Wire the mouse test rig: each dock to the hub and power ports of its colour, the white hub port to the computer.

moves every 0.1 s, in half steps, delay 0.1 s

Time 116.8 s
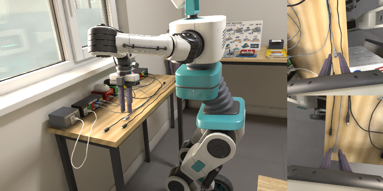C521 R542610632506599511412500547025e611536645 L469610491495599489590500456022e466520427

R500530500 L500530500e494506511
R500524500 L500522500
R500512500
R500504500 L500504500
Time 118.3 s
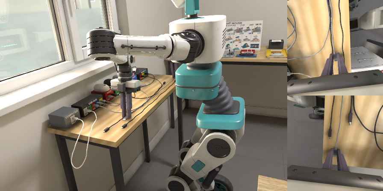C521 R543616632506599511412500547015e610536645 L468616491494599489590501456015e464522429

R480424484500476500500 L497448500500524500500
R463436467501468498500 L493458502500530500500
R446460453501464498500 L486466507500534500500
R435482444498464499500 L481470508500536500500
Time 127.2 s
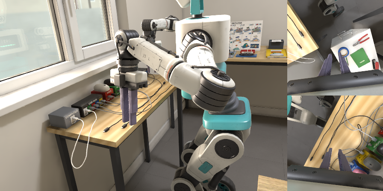C521 R503588580501599512400500505025e539527635 L479588422492599491570499429025e541549381

B441496564
R500500500 B443496562
B450497555
L497500500500498500500 B460498545
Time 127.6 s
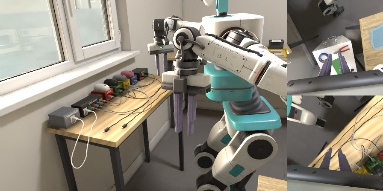C521 R517588557498599512401500484025e541527620 L526587398494599490583500445025e591550371

B473499531
L496500502 B487500514
R497502503 L495500503 B498500497
B502500483
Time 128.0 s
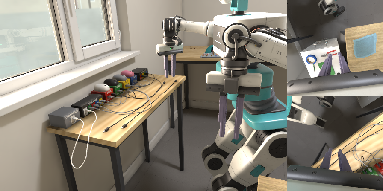C521 R526588547497599512403500474025e542527613 L551587390494599489589500454025e617550370

B501500470
L500500500500502500500 B500500458
R502500501 B500500447
R500500503 L499500502 B500500439
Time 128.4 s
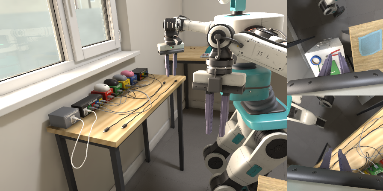C521 R529588555498599512402500483025e551527619 L540587396494599490584500446025e605549370

L499500502 B499500432
B499500427
B500500425
R500500500 L499500502 B500500426
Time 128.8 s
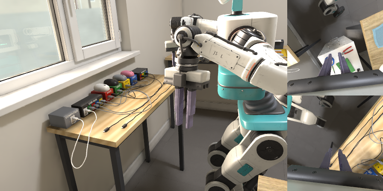C521 R541588571500599512400500503025e576527629 L520587413492599491571500430025e578549374

B500500429
B500500434
L501500498 B500500442
B500500452
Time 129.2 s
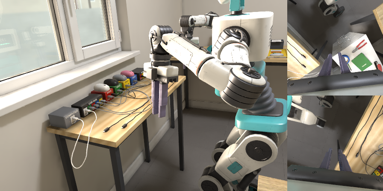C521 R557588585503599512403500524025e604527633 L502587435490599493555500416025e551549384

B500500463
R498500499 B500500476
L501500498 B500500489
R498500499 B507500498
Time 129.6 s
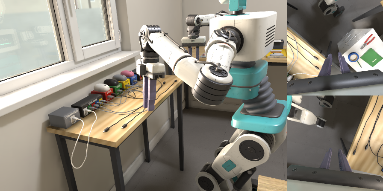C521 R567588590504599511407500536025e619527633 L495587448489599494544500410025e537549392

L500500497 B520500501
B536500500
B548500500
B554500500
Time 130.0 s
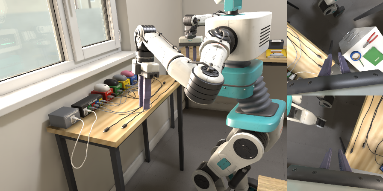C521 R561588595504599512407500536025e613527638 L489587453489599495544500410025e531550397

B553500500
B547500500
B535500500
B519500500
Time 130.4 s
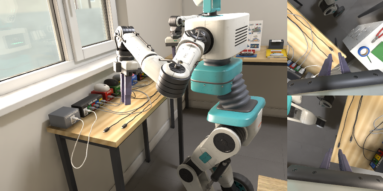C521 R543588610505599511407500536025e595527652 L471588467489599494544500410025e513550411

hold
hold
hold
hold
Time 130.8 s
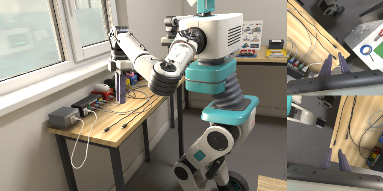C521 R539588612505599511407500536025e592527655 L467587470489599494544500410025e509549414

hold
hold
R500510500500502500497 L500512500500486500497
R502522501 L502526501500472500500e507482495
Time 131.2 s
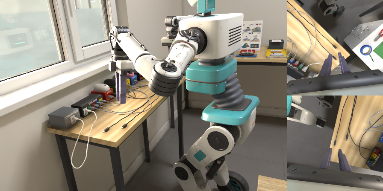C521 R539588612505599512407500536025e592527655 L467587470489599495544500410025e510550414

R502528501500504500500 L502530501500466500500e509472492
R502530501 L500528503500466500500e501474496
R502532501500504500500 L500530503500468500500e501478496
R502534501500506500500 L500530503502468501500e503482497
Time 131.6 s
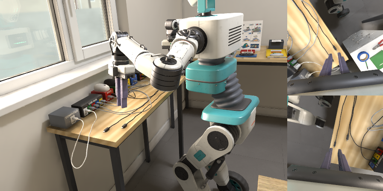C521 R540593612505599511408500538022e592529655 L467593470491599492564499423022e510545413

R503532500500506500500 L502528501502466501500e500484500
R502532501500504500500 L502528501500466500500e493490502
R502528501499504502500 L500530503500468500500e494498501
R502524501499504502500 L502528501500470500500e492498504
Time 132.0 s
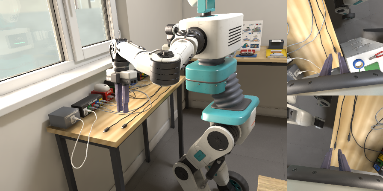C521 R540599613505599511409500541022e592533656 L467599471493599490579500439022e510541413

R502512501 L502516501502480501500
hold
R500500500
hold
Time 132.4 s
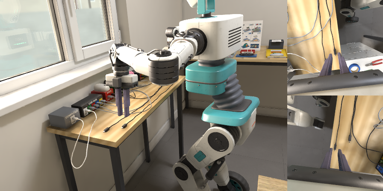C521 R540604613505599511410500543022e593535656 L468604471494599489589500454022e509541413

R500504500500500500497 L500504500498500499497
R498524499501502498497 L500524500498500499497
R500544497 L498544499
R500548497500502500500 L498548499
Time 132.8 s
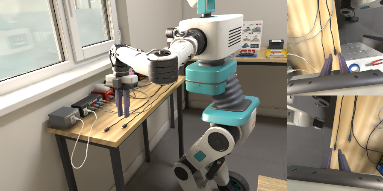C521 R540606613505599511410500544022e592536656 L468606471495599489589499454022e509541413

R500540500 L500540500
R500530500 L502530501
R500522500 L500522500
R500512500 L500512500
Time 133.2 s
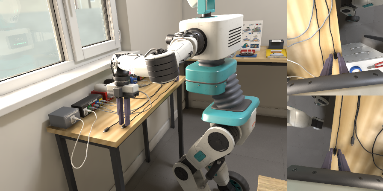C521 R540615613506599511411500545019e592541656 L468615471495599489589499454019e508540414

hold
hold
R500500500500500500481 L501500498500500500481
hold
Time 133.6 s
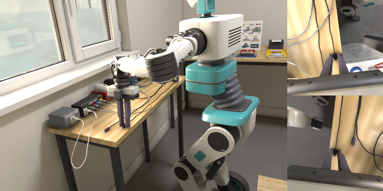C521 R540616613506599511410500545019e592542656 L468616471495599489589499454019e508539414

L500500500
hold
hold
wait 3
R500470500500494500500 L500462503500506500500
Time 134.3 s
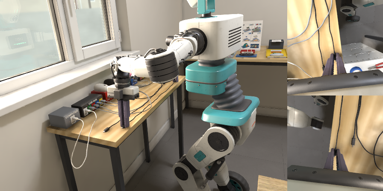C521 R540616613506599511410500545010e592542656 L468616471495599489589499454010e508539414

R499444502500486500500 L501426508500512500500e504512498
R495440506500474500500 L506422533500522500500
R490450512500466500500 L508438563499530502500
R481460523500464500500 L510464589497534500500
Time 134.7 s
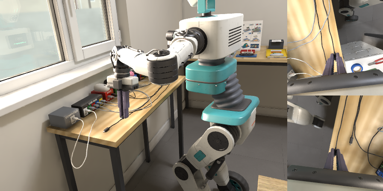C521 R540607613504599512406500535010e593537656 L468604474493599490584500446010e507541414

R475470531500462500500 L513486601498534499500
R471480536501462498500 L513498607501534498500
R468488539501462498500 L513502607503534500500
R465494539500462500500 L515504605503534500500
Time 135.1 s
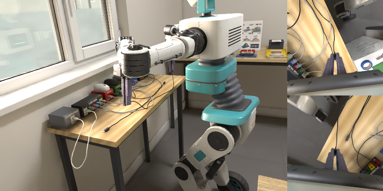C521 R536601618501599512401500510010e594534656 L470600492491599490570499429010e486537427

R464500540500462503500 L513502607501532498500
R467502540502462501500 L513502607501532498500
R467502540500462500500 L513502607503534500500
R467502540500462500500 L515502605502534501500
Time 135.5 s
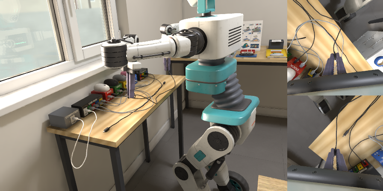C521 R527600628498599512402500478010e595534656 L473600518489599493547499412010e469534449

R465502539502462501500 L515502605502534501500
R465502539502462501500 L515504605503534500500e478490606
R468502539500462500500e496500499 L515502605503534500500
R468500539500462500500e496498499 L513500607500534500500
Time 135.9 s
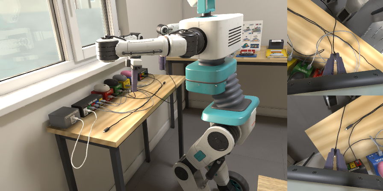C521 R520600636494599511413500452010e594535656 L476601541488599496523499403010e461532472

R465502539502462501500e491500498 L515502608500534500500
R467508537502462501500e491506498 L515504605503534500500
R467508537500462500500e490504497 L515502605503534500500
R468514536500462500500e485504496 L515502605503534500500
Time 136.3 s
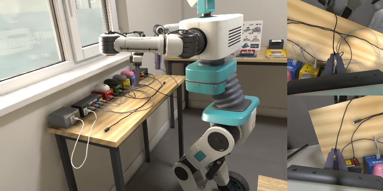C521 R513601644492599509427500431010e592535656 L479601562488599498501498400010e460531495

R469522531500464500500e485510496 L515504605502532501500
R472532521502470501500 L515502605502532501500
R475538515502478501500 L513504604502534501500
R474526512 L511502597503532500500
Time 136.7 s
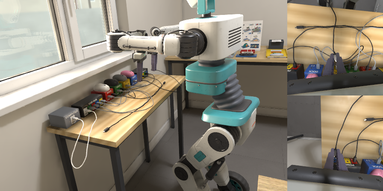C521 R506606651490599506451500413010e588537654 L483602587488599502473499404010e466532515

R476512514 L510502583503526500500
R484504507 L506502549502516501500
L502500517
hold
